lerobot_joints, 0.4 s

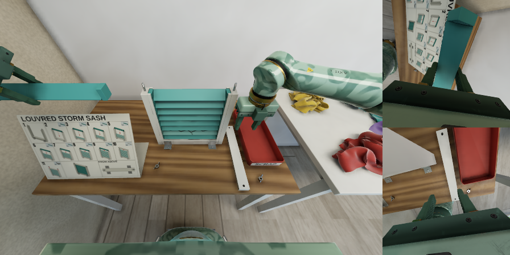R joints 100 47 -91 109 -125 108 28, 473 -204 957, 1 0 -100, 0 -100 0, 53. L joints 136 84 -102 116 -124 108 -93, 456 421 1118, 42 0 -91, 91 0 42, 42. Torso joints 290. Base. Head 0 50. Camera 163 0 1321, 64 0 -77, 0 -100 0
{"right_j1.pos": 99.8, "right_j2.pos": 46.5, "right_j3.pos": -91.2, "right_j4.pos": 109.4, "right_j5.pos": -124.6, "right_j6.pos": 107.8, "right_j7.pos": 28.5, "right_grip.pos": 49, "left_j1.pos": 135.6, "left_j2.pos": 83.9, "left_j3.pos": -101.7, "left_j4.pos": 116.1, "left_j5.pos": -123.9, "left_j6.pos": 108.5, "left_j7.pos": -92.6, "left_grip.pos": 38, "t1.pos": 290.0, "forward.pos": 0.0, "left.pos": 0.0, "turn_left.pos": 0.0, "pan.pos": -0.1, "tilt.pos": 50.0}

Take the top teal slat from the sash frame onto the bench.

{"right_j1.pos": 112.6, "right_j2.pos": 42.1, "right_j3.pos": -89.4, "right_j4.pos": 106.8, "right_j5.pos": -119.3, "right_j6.pos": 119.0, "right_j7.pos": 21.0, "right_grip.pos": 49, "left_j1.pos": 135.6, "left_j2.pos": 83.9, "left_j3.pos": -101.6, "left_j4.pos": 116.0, "left_j5.pos": -123.8, "left_j6.pos": 108.5, "left_j7.pos": -92.7, "left_grip.pos": 30, "t1.pos": 290.0, "forward.pos": 0.0, "left.pos": 0.1, "turn_left.pos": 0.0, "pan.pos": 0.0, "tilt.pos": 50.0}
